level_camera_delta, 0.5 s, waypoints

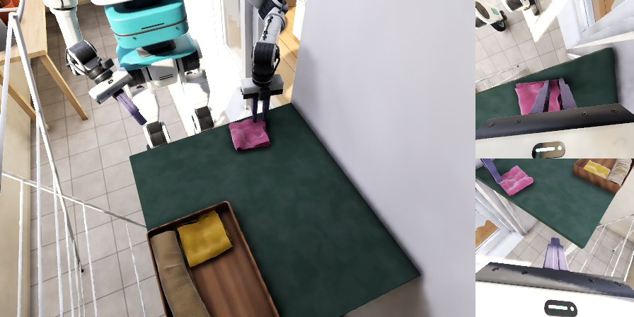R -345 713 662, 52 77 -37, -62 5 -79, 0. L 52 765 712, -3 100 -2, 98 3 20, 24. Base. Camera 784, -3 82 57, 100 3 0

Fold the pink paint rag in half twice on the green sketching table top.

R500500500500500500500 L499501500500498500497 B500500500
